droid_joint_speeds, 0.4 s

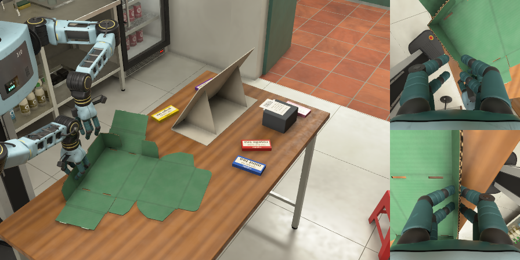R joints 71 41 -99 117 66 -78 -101, 363 -108 829, 1 0 -100, -100 -1 -1, 0, tips 18 -5 130, 19 7 129, -19 7 130, -19 -6 129. L joints 89 23 -97 113 -95 83 56, 368 13 934, 2 -1 -100, 83 -56 2, 20, tips 19 18 131, 19 -18 131, -19 -18 131, -19 17 131. Torso joints 712. Base. Camera 1140 -1170 1984, -23 76 -61, 96 29 0

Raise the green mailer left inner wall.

[0.00, 0.00, 0.00, 0.00, 0.00, 0.00, 0.00, 1.00, 0.000, 0.000, 0.000, 0.000, 0.000, 0.000, 0.000, 0.000, 0.000, 0.000, 0.000, 0.000, -0.15, -0.06, -0.10, -0.06, -0.19, -0.08, 0.75, 0.82, 0.000, 0.000, 0.000, 0.000, 0.000, 0.000, 0.000, 0.000, 0.000, 0.000, 0.000, 0.000, 0.000, 0.000, 0.000, 0.000]
